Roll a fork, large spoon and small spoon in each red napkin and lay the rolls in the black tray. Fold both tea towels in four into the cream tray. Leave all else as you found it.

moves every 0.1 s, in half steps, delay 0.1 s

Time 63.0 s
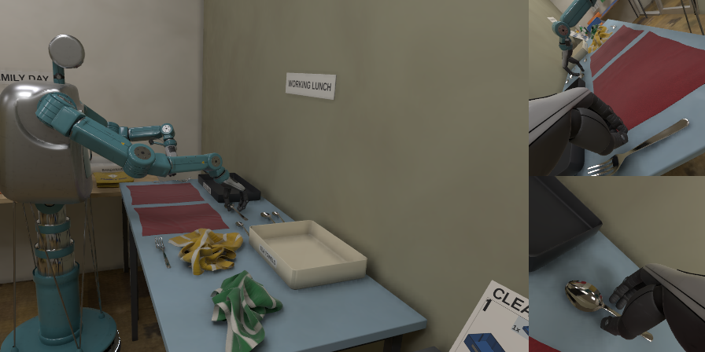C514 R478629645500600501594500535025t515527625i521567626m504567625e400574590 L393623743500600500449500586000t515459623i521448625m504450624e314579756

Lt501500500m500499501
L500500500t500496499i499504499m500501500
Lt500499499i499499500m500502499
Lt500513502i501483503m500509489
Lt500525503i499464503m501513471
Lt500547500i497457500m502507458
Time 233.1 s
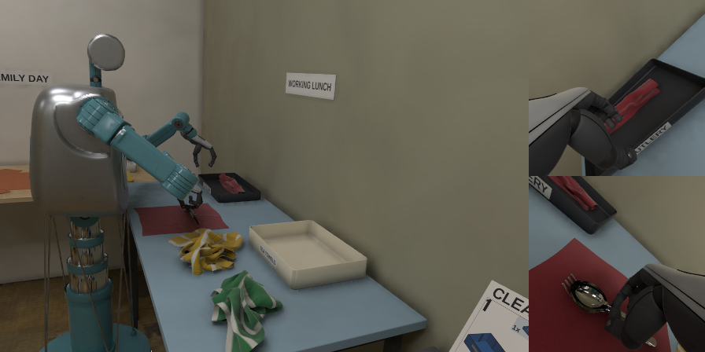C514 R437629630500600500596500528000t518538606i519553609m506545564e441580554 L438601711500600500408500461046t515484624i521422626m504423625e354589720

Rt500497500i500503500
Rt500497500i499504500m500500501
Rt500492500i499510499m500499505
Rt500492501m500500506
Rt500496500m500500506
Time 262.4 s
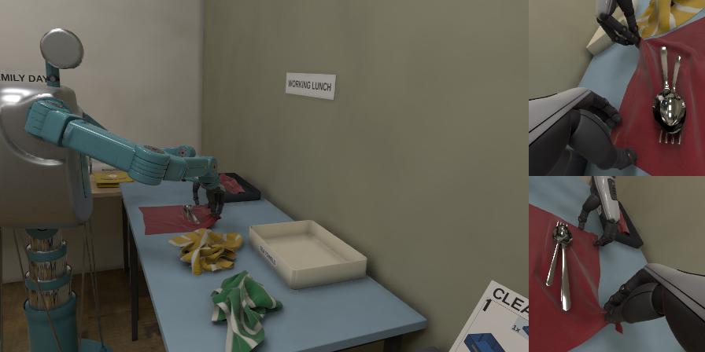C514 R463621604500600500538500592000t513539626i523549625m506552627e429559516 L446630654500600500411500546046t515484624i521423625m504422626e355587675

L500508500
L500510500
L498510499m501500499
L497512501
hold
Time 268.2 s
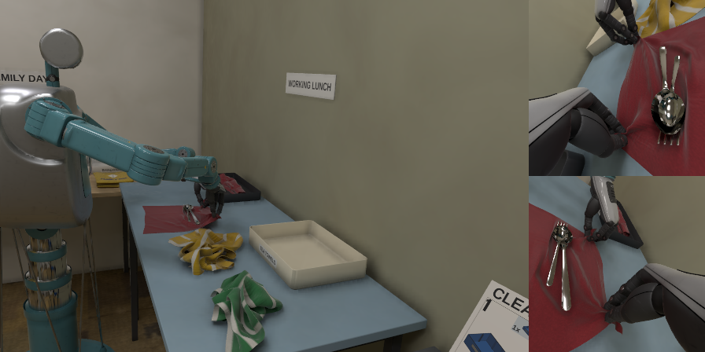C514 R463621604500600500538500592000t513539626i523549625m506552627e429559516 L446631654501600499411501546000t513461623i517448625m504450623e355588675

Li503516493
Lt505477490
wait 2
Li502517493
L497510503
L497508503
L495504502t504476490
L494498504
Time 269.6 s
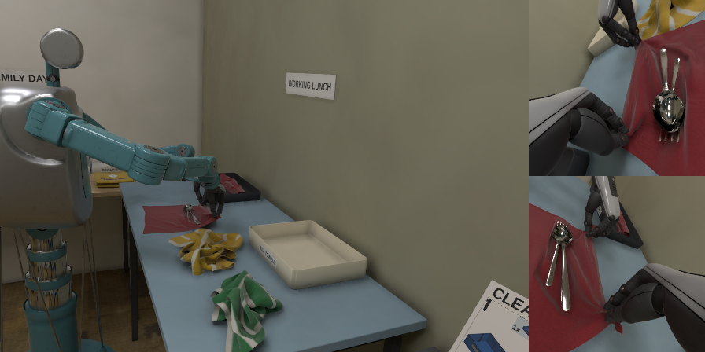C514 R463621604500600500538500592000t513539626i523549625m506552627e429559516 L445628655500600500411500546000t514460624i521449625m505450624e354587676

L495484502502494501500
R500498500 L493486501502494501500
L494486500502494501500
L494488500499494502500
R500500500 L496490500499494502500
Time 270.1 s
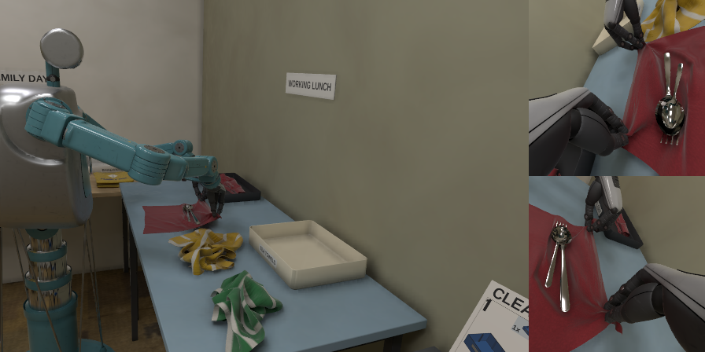C514 R464621604500600500538500592000t513539626i523549625m506552627e429559516 L443623655499600500409499541000t514460623i521449625m505450624e353587678

L496494500500496500500
L496496500
L498496499500498500500
L500498500
hold
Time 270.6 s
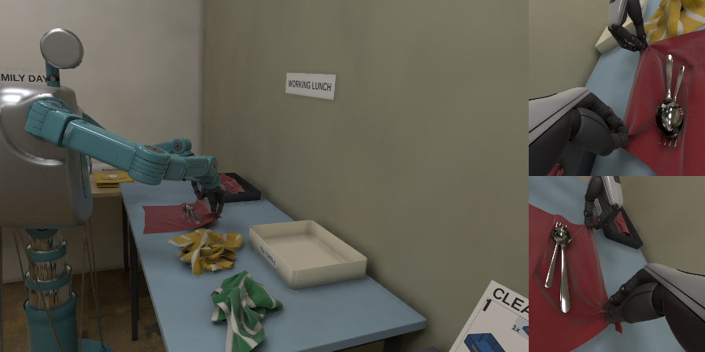C514 R464621605500600500538500592000t513539626i523549625m506552627e429559516 L442622655499600500408499538000t514460623i521449625m505450624e352587678

hold
hold
hold
R500500500
L499500502
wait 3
R498498499 L498498499
R496496498 L496496498
R493494497 L494492500
R490492498 L492490499
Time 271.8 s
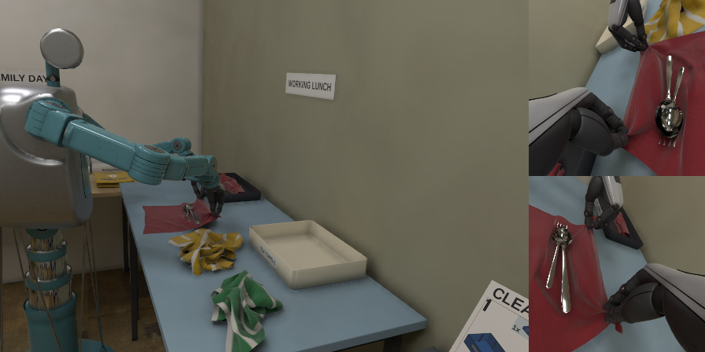C514 R463620604500600500538500592000t513539626i523549625m506552627e429559516 L442622655499600500408499538000t514460623i521449625m505450624e352588678

R488490497 L488488497
R484488496 L486486497
R483488495 L484486496
R482490497 L483488495
R480494496 L481492494
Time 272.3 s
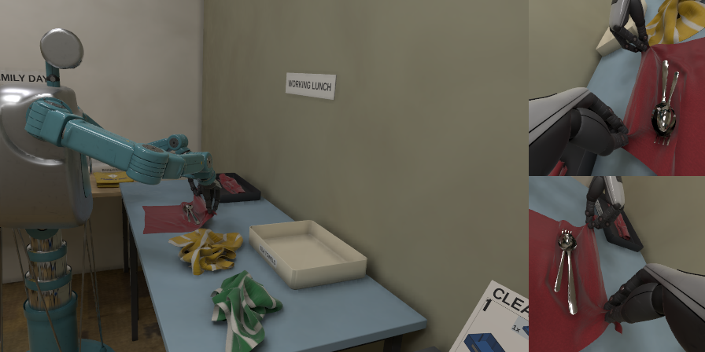C514 R459618604500600500538500592000t513539626i523549625m506552627e429558514 L438618654499600500408499538000t514460623i521449625m505450624e350588680

R481498494 L480496496
R479502494 L480498496
R478504495 L478502495
R481506494 L479504494
R481506494 L481506494
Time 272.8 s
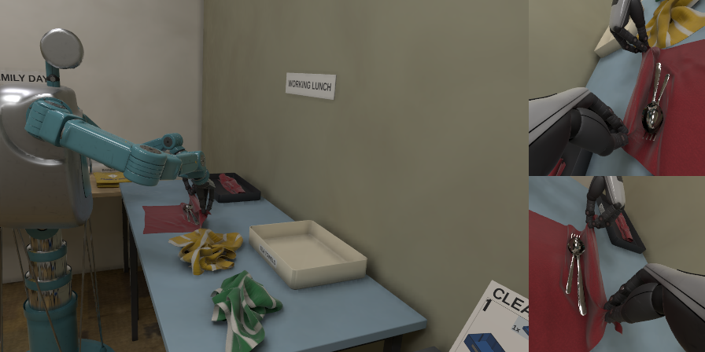C514 R454618602500600500539500592000t513539626i523549625m506552627e428558511 L433618652499600500408499538000t514460623i521449625m505450624e346589681

R481506494 L481506494
R481508494e497498490 L480506496
R481508494 L480508496
R483508495 L481510494
R483512493 L483512495
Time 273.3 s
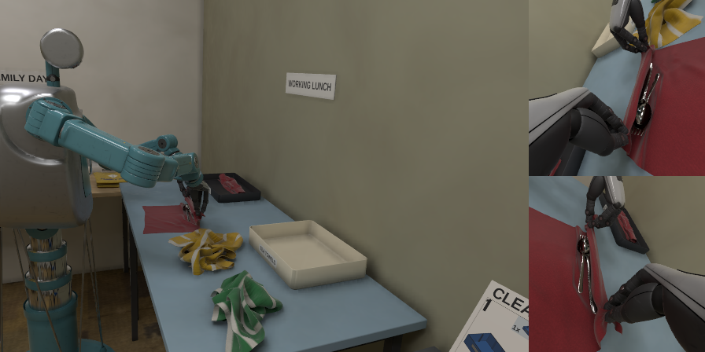C514 R448620601500600500538500592000t513539626i523549625m506552627e427559508 L427620651499600500408499538000t514460623i521449625m505450624e341592682

R485514494 L483514495
R485514494 L484514496
R485514494 L484514496
R487512495 L488514497
R491512496 L491512496
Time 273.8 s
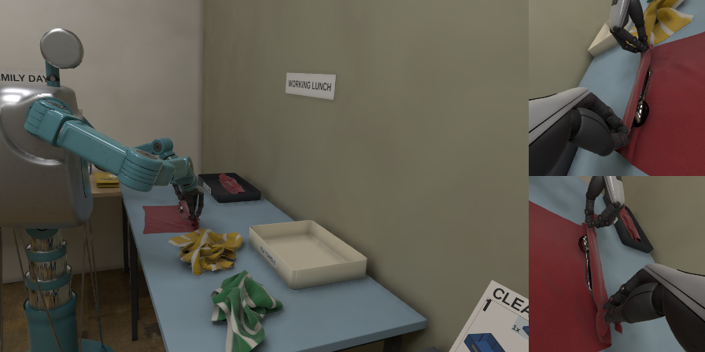C514 R445623599500600500538500592000t513539626i523549625m506552627e426561506 L424623650499600500408499538000t514460623i521449625m505450624e337593682

R494510498 L493510497
R496506498
R498502499 L497504501
hold
L500500500
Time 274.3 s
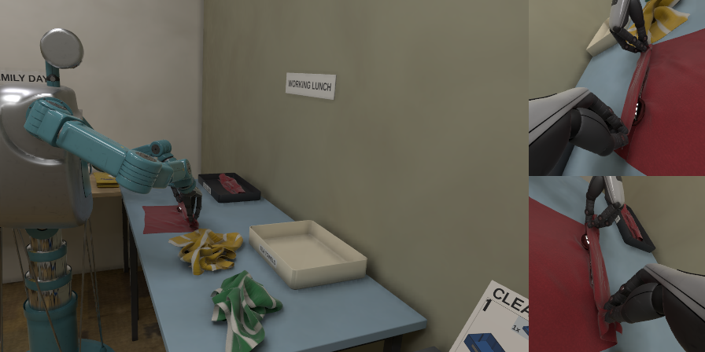C514 R443625599500600500538500592000t513539626i523549625m506552627e425562506 L422625649499600500408499538000t514460623i521449625m505450624e335594682

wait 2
R498500499 L498500499
R494500498 L494500498
R493502497 L492500499
R491502496 L490502498
R487502495 L486502497
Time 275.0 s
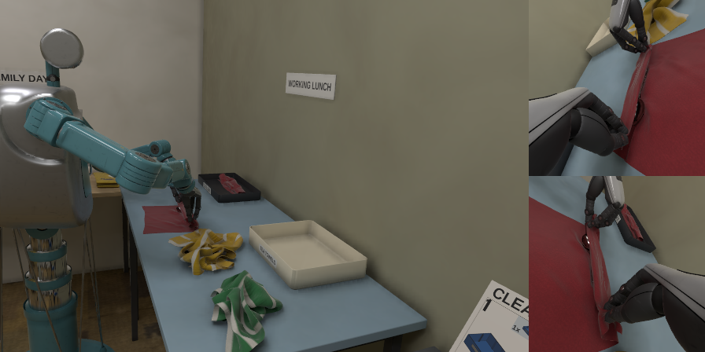C514 R443625599500600500538500592000t513539626i523549625m506552627e425562506 L421625649499600500408499538000t514460623i521449625m505450624e335594682

R485502494 L485502494
R484502496 L485502494
R484502496 L484504496
R486504497 L484506496
R485504494 L485506494
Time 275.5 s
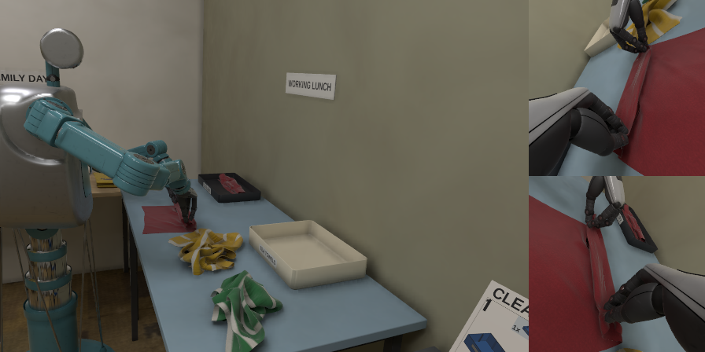C514 R439625597500600500539500592000t513539626i523549625m506552627e424563504 L418625648499600500408499538000t514460623i521449625m505450624e332595683

R485506494 L485506494
R487508495 L485506494
R487510495 L487508495
R489510495 L489510495
R491508496 L489510495
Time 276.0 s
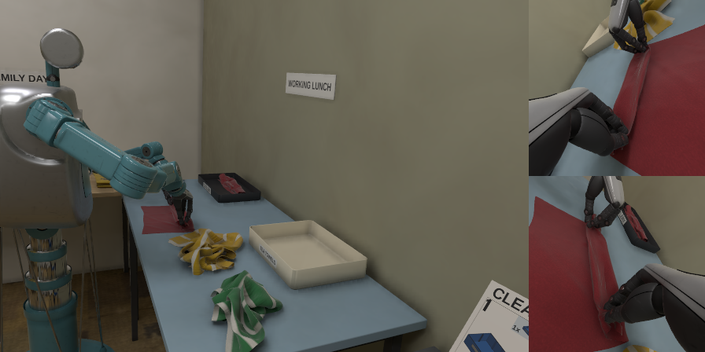C514 R435627596500600500538500592000t513539626i523549625m506552627e423564502 L414627646499600500408499538000t514460623i521449625m505450624e328596683

R493508497 L491508496
R493506497 L493506497
R494504498 L496506498
R498502499
hold
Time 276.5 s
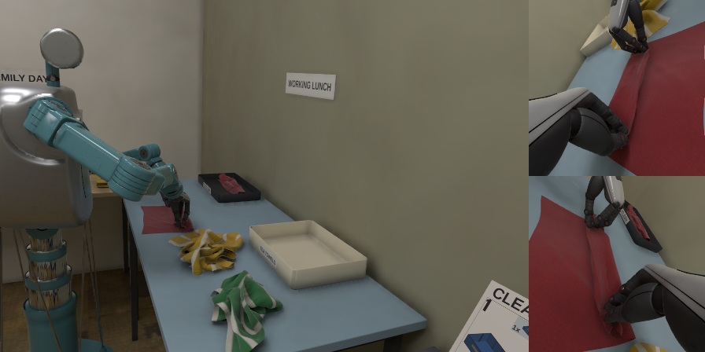C514 R433629595500600500539500592000t513539626i523549625m506552627e422566502 L412629645499600500408499538000t514460623i521449625m505450624e326597682

hold
Rt505530488i496484492m499489494 Lt504479491i499514493m499505497
Rt503515494i498496497m499498496 Lt502491496i500503497m499497499
Rt502497498i499510500m498509498 Lt501505500i500491500m499489501
Rt502490499i499517501m499511499 Lt501511501i500487500m500487502
Rt503487499i499515500m499511500 Lt501514502i500487501m500488502
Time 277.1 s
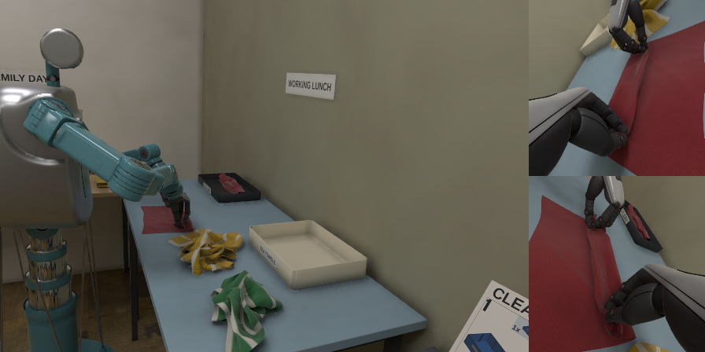C514 R433629595500600500538500592000t513540625i522552625m505555625e422566502 L412629645499600500408499538000t514459623i521447625m504446624e326597682

Rt501490500i499509500m500506500 Lt501509501i500493500m500492501
Rt500496500i499501500m500502500 Lt500503500i500498500
Ri500499500
hold
Rt500501500 Lm500502500
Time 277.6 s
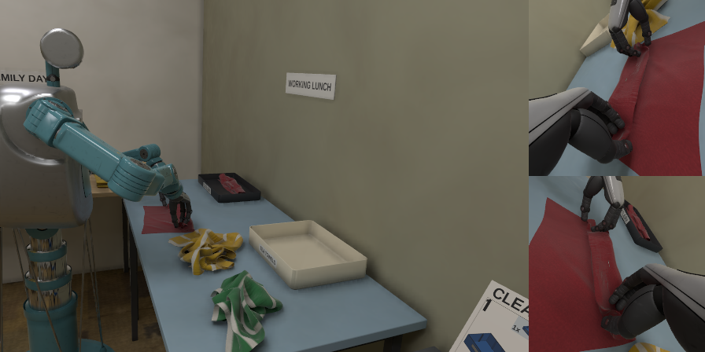C514 R433629595500600500538500592022t515529624i521565626m504565625e422566502 L412629645499600500408499538022t515471624i521435625m504433625e326597682

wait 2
R500494500t500498500i500502500m500502500 L500494500t500503500i500497500m500497500
R500488500t500492500i500508500m500507500 L498488499t500509500i500491500m500491500
R498482499t500488500i500511500m500511500 L497480501t500511500i500489500m500489500
R499478497 L497476501
R497472492i500505500 L493470501
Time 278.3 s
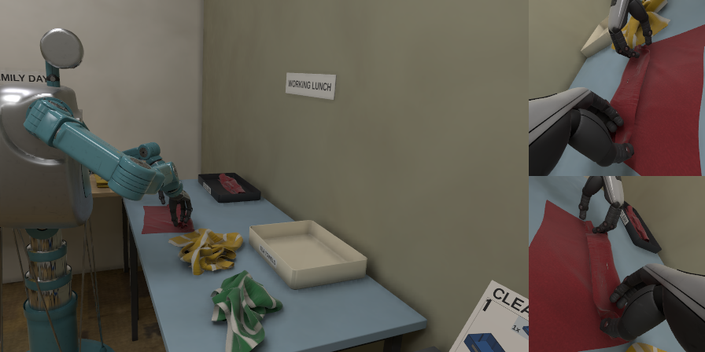C514 R433626595500600500538500592037t515521625i521573625m504573625e422564501 L412626645499600500408499538039t515480624i521426625m504426625e327596683

R495468487 L486468503
R490470481 L478472506
R486476477e497478475 L472478510
R483482472 L467484512
R482488471 L466488514
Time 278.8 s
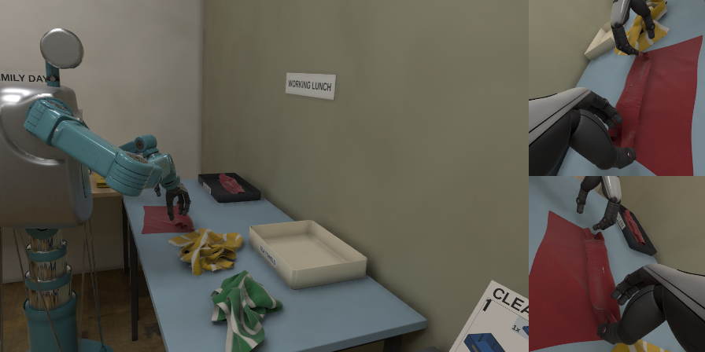C514 R431620591500600500538500592044t515517624i521576625m504576625e422560497 L407619647499600500408499538044t515482624i521424625m504424625e325595686

R483492474 L469492513
R486496477 L475496509
R490498481 L482498508
R493500486 L487500505
L492500503
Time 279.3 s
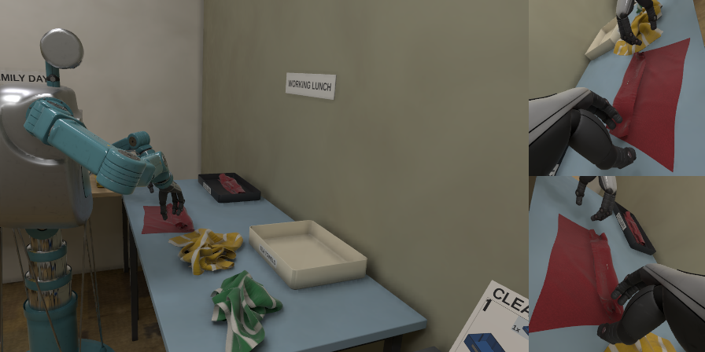C514 R427617585500600500538500592044t515517624i521576625m504576625e419558490 L400617649499600500408499538044t515482624i521424625m504424625e318593690

hold
hold
hold
R491500501500496500500t500501500i500499500m500499500 L499500497500504500500t500498500i500501500m500501500
R484500502500494500500 L495500496500508500500t501494500i500504500m500503500
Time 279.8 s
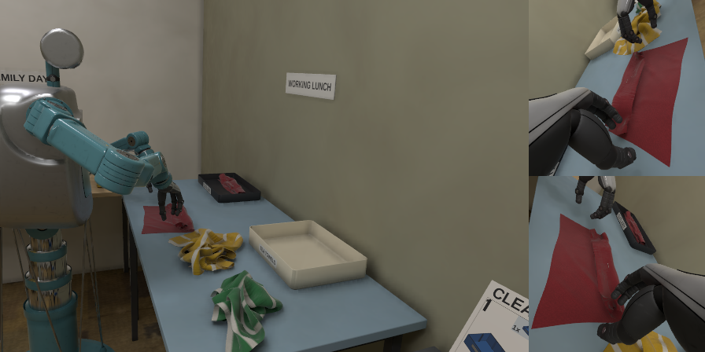C514 R426617584500600500538500593044t515517624i521576625m504576625e419558489 L399617650499600500408499539043t515482624i521424625m504424625e317592690

R475500503500490500500 L490500492500512500500t500498500i500501500m500501500
R468502504500486500500 L487500488500518500500t500501500
R461502506500482500500 L486502486500524500500
R458502507500478500500 L486502488500526500500
R458502507502476501500 L484504487500528500500
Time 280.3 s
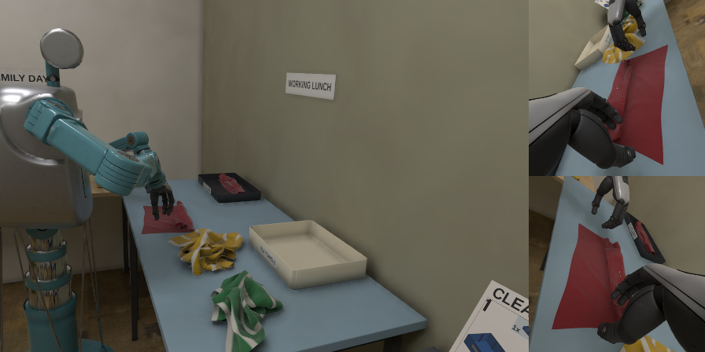C514 R419618585500600500527500596042t515518624i521575625m504575625e419558490 L396618647499600500415499553041t515481624i521425625m504425625e316591692

R461504506502478501500 L486504488500528500500
R466506503500478500500 L487504488500528500500
R471506503499478502500 L489506489500528500500
R474506505499478502500 L490506492500528500500
R479508504500476500500 L492508493500528500500
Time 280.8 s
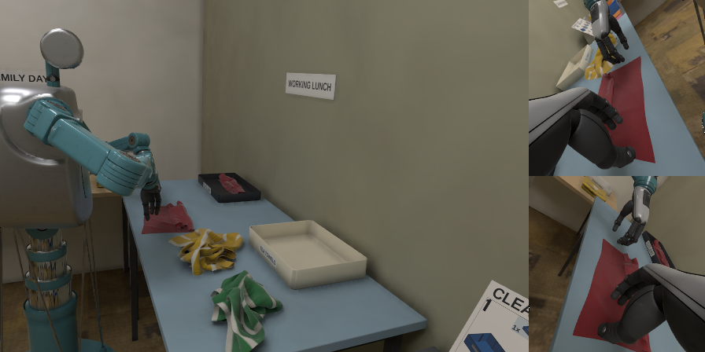C514 R409619586500600500506500600042t515518624i521575625m504575625e419559491 L393619644500600501431499573041t515481624i521425625m504425625e316589694

R483510504500476500500 L492510493500530500500
R488512502500478500500 L494510493500530500500
R491514501500478500500 L497510497500528500500
R493518501500480500500 L496516498499526502500
R497528501500488500500 L498528499499518502500
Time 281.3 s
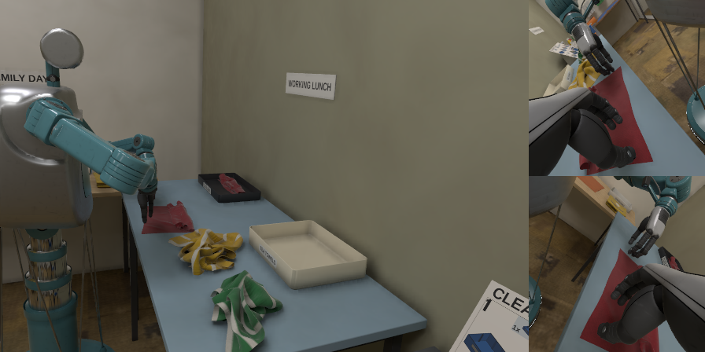C514 R406622587500600500485500599042t515518624i521575625m504575625e421559493 L391622643500600501452499588041t515481624i521425625m504425625e319588695

R500536500e501508507 L500536500500510500500
R501534498 L500536500
R500524500 L500530500
R500514500 L500518500
hold
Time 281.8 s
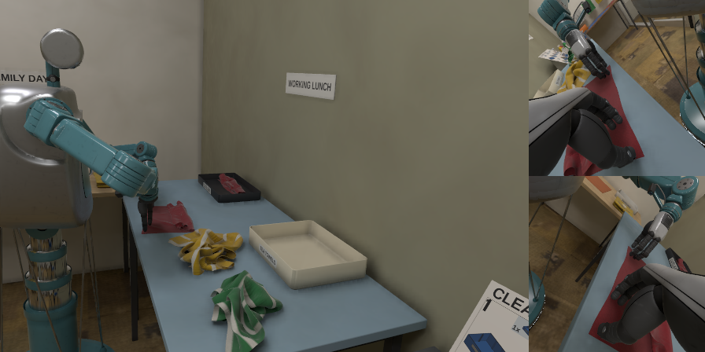C514 R405630587500600500482500598042t515518624i521575625m504575625e421561495 L391630643500600501459499591041t515481624i521425625m504425625e319590693

R500500500
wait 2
R500502500
R500506500 L500504500
R500508500 L500508500
R500508500 L500510500
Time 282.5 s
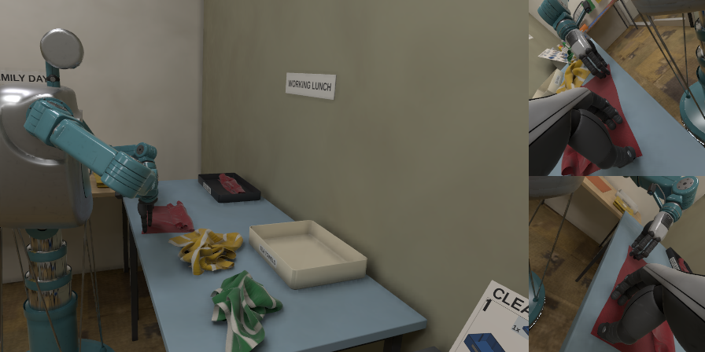C514 R405631587500600500482500598042t515518624i521575625m504575625e421562495 L391631643500600501459499591041t515481624i521425625m504425625e319590693

R500510500 L500510500
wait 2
R501510498i500501500m500501500 Li501498501m500498501
Lt500500501
Rt501502500
hold
Rt500503500i500498500m500498500 Lt500497500i500502500m500502500
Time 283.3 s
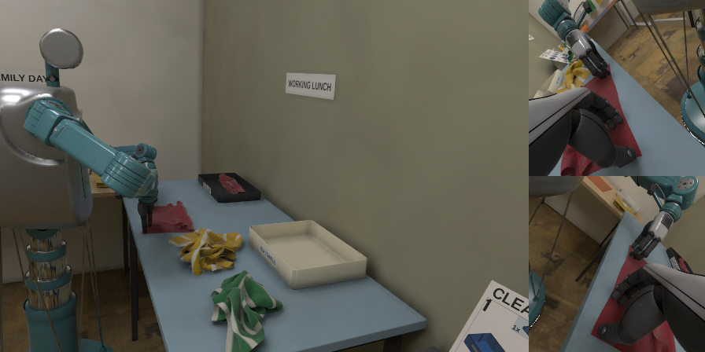C514 R405631587500600500482500598042t515518624i521575625m504575625e421562496 L391631642500600500458500591041t515481625i521426625m504425625e319590693

R499510502t500505500i500496500m500496500 L501510498t500494500i500505500m500505500
R500508504m500495500 L502508496
R500508506i500496500m500495500 L502508494t500494500i500505500m500505500
R500508506t500505500i500495500m500495500 L502508494t500494500i500505500m500505500
R500508506m500495500 L502508494t500494500i500505500m500505500
R500508506t501505500i500496500m500495500 L502508494t500494500i500505500m500505500
